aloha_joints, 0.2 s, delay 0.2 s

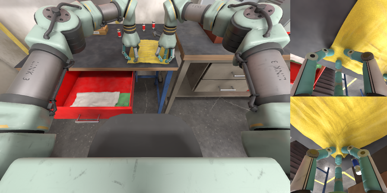R joints 104 14 -109 57 -102 102 -96, 627 -116 814, 0 1 -100, 26 -97 -1, 18, tips 0 -17 145, 15 8 145, -15 8 145. L joints 103 6 -109 47 -101 104 -25, 639 72 815, 0 0 -100, 86 -50 0, 29, tips 0 24 146, 19 -11 146, -19 -11 146. Torso joints 161. Base. Head 0 55. Camera 97 0 1185, 57 0 -82, 0 -100 0
[1.801, 0.097, -1.902, 0.818, -1.764, 1.819, -0.429, 0.20, 0.000, 0.024, 0.146, 0.019, -0.011, 0.146, -0.019, -0.011, 0.146, 1.822, 0.239, -1.899, 0.999, -1.774, 1.784, -1.680, 0.12, 0.000, -0.017, 0.145, 0.015, 0.008, 0.145, -0.015, 0.008, 0.145, 0.161, 0.000, 0.000, 0.000, -0.002, 0.961]

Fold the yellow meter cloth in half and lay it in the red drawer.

[1.800, 0.075, -1.910, 0.766, -1.758, 1.843, -0.471, 0.40, 0.000, 0.035, 0.146, 0.032, -0.019, 0.146, -0.030, -0.017, 0.146, 1.817, 0.240, -1.902, 1.001, -1.776, 1.783, -1.679, 0.16, 0.000, -0.018, 0.146, 0.017, 0.010, 0.146, -0.018, 0.010, 0.146, 0.160, 0.000, 0.000, 0.000, -0.001, 0.961]
